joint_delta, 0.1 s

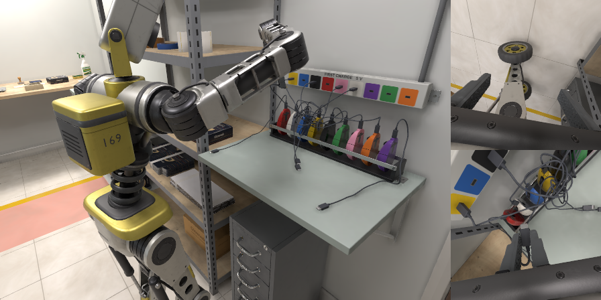R joints 116 25 -102 72 92 -82 -89, 601 -157 1189, 41 -6 -91, -67 -70 -25, 15. L joints 23 41 -108 46 -43 27 -133, 144 335 523, -23 -31 -92, 96 -24 -16, 110. Torso joints 467. Base. Camera -333 -665 1408, 68 59 -43, 64 -77 -3

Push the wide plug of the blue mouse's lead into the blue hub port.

R491482486469438551308485 L497497503493502503496500 T501 B500500500
